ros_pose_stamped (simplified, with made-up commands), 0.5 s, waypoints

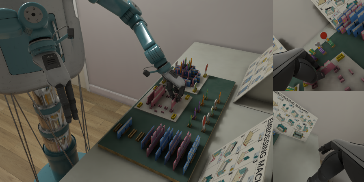R 473 19 329, 0 0 -100, 100 0 0, 96, tips 15 -12 123, 21 106 124, 4 106 125. L 320 502 66, 6 1 -100, -83 -56 -5, 0, tips 15 -40 124, 16 -54 125, 7 -45 63. Base. Camera 1008 -53 710, -73 38 -56, 48 88 -3
right_pose: {position: {x: 0.4728, y: 0.0188, z: 0.3295}, orientation: {x: -0.707, y: -0.707, z: 0.000, w: 0.000}}
right_gripper: {position: 0.0960}
right_thumb: {thumb_x: 0.0150, thumb_y: -0.0120, thumb_z: 0.1231}
right_index: {index_x: 0.0212, index_y: 0.1056, index_z: 0.1243}
right_middle: {middle_x: 0.0040, middle_y: 0.1063, middle_z: 0.1253}
left_pose: {position: {x: 0.3199, y: 0.5023, z: 0.0657}, orientation: {x: -0.882, y: 0.470, z: -0.023, w: 0.017}}
left_gripper: {position: 0.0000}
left_thumb: {thumb_x: 0.0151, thumb_y: -0.0404, thumb_z: 0.1241}
left_index: {index_x: 0.0163, index_y: -0.0538, index_z: 0.1254}
left_middle: {middle_x: 0.0065, middle_y: -0.0451, middle_z: 0.0626}
base: {forward: 0.0000, left: 0.0000, turn_left: 0.000}

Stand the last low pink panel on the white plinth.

left_pose: {position: {x: 0.3189, y: 0.5032, z: 0.0557}, orientation: {x: -0.880, y: 0.473, z: -0.039, w: 0.008}}
left_gripper: {position: 0.0005}
left_thumb: {thumb_x: 0.0158, thumb_y: -0.0468, thumb_z: 0.1218}
left_index: {index_x: 0.0171, index_y: -0.0467, index_z: 0.1222}
left_middle: {middle_x: 0.0065, middle_y: -0.0451, middle_z: 0.0624}
